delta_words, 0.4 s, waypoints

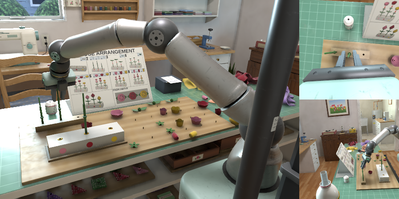R -353 386 912, -26 91 34, 80 0 60, 23. Camera 526, 1 39 92, 100 -3 0

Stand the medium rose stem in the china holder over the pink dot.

R down 10 near 1 close 6
